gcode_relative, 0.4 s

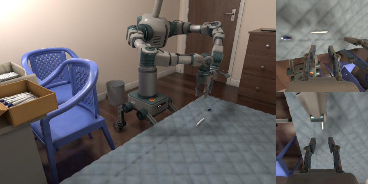R 587 -157 204, -1 4 -100, 100 4 -1, 40. L 580 -65 198, 2 -35 -94, 5 -93 35, 40. Base. Camera 1068 -1166 691, -65 64 -40, 71 71 -2

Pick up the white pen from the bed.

T1 G91 G1 X3.7 Y0.2 Z-8.9 A-2.5 B-1.0 C1.7 S39.8
